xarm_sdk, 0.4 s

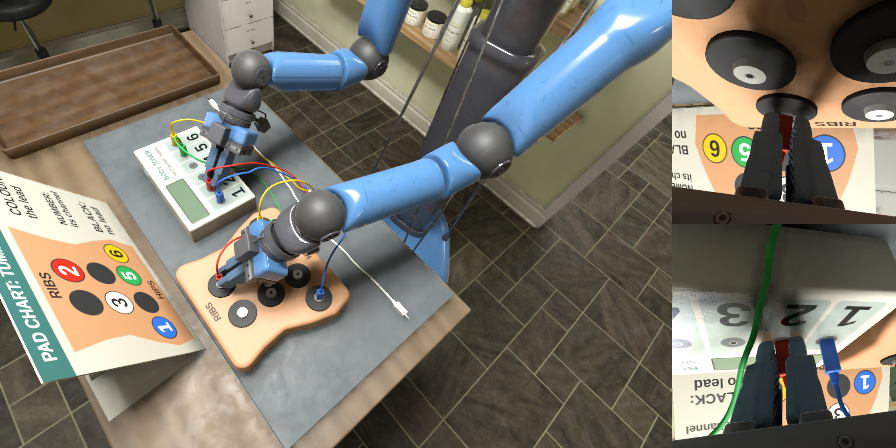R 583 -265 82, 65 12 -75, -19 98 0, 11. L 709 -80 80, 55 -41 -73, 60 80 0, 11. Base. Camera 834 177 686, -48 -26 -84, -64 76 12
right.set_servo_cartesian([583.0, -264.6, 82.0, -179.8, 41.3, -169.1])
right.set_gripper_position(95)
left.set_servo_cartesian([708.6, -79.5, 80.3, 179.6, 43.2, 142.7])
left.set_gripper_position(95)
base.move(0.0, 0.0, 0.0)

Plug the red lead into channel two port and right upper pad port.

right.set_servo_cartesian([583.1, -264.6, 80.6, -179.8, 41.3, -169.1])
right.set_gripper_position(186)
left.set_servo_cartesian([707.5, -79.9, 79.9, 179.6, 43.3, 142.7])
left.set_gripper_position(231)
